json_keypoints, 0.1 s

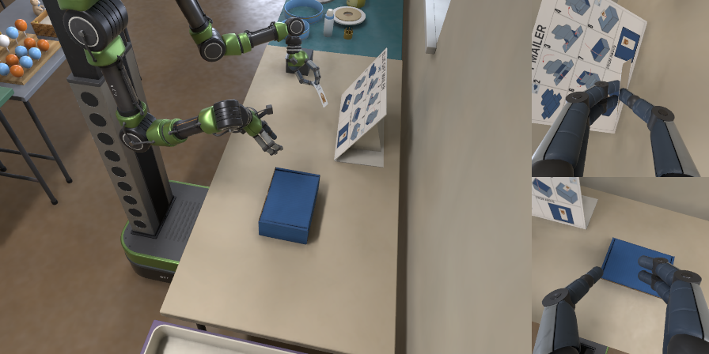R 529 -145 282, 61 17 -77, 37 -93 9, 48, tips 0 -33 146, 12 32 146, -12 32 146. L 589 348 167, 72 -41 -56, -68 -23 -70, 0, tips 0 4 144, 12 -7 146, -12 -7 146. Base. Camera 736 -1104 1243, -16 64 -75, 97 23 -1
{"right": {"points": [455.7, -164.8, 374.6, 516.5, -113.3, 278.6, 541.5, -176.6, 284.8], "thumb": [0.0, -33.2, 145.5], "index": [11.5, 32.4, 146.3], "middle": [-11.5, 32.2, 146.2]}, "left": {"points": [502.4, 397.4, 234.5, 581.8, 345.9, 160.1, 595.4, 350.5, 174.1], "thumb": [0.0, 4.2, 144.4], "index": [11.5, -6.6, 146.4], "middle": [-11.5, -7.2, 145.6]}, "base": [0.0, 0.0, 0.000]}

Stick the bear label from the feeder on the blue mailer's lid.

{"right": {"points": [485.6, -193.1, 383.6, 536.7, -138.4, 283.7, 552.3, -205.3, 278.7], "thumb": [0.0, -33.9, 145.6], "index": [11.5, 32.0, 146.2], "middle": [-11.5, 31.9, 146.1]}, "left": {"points": [549.9, 329.8, 254.4, 616.9, 282.2, 166.3, 632.6, 284.9, 179.3], "thumb": [0.0, -19.9, 129.3], "index": [11.5, 15.5, 134.7], "middle": [-11.5, 13.7, 134.6]}}
